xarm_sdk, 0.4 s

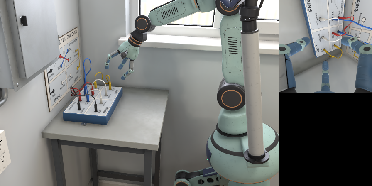R 476 -58 992, 50 -1 -86, 71 -57 42, 82, tips 0 -49 147, 42 24 147, -42 24 147. Base. Camera 167 1156 1465, 15 -89 -43, -99 -17 1
arm.set_servo_cartesian([475.6, -57.9, 992.2, 154.3, -16.4, 58.8])
arm.set_gripper_position(488)
arm.move_thumb(0.0, -49.0, 146.6)
arm.move_index(42.3, 24.4, 146.7)
arm.move_middle(-42.0, 24.2, 146.5)
base.move(0.0, 0.0, 0.0)

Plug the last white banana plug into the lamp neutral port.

arm.set_servo_cartesian([472.3, 12.9, 998.1, 147.1, -8.5, 79.8])
arm.move_thumb(0.0, -49.1, 146.3)
arm.move_index(41.8, 24.3, 146.2)
arm.move_middle(-41.8, 23.9, 146.5)
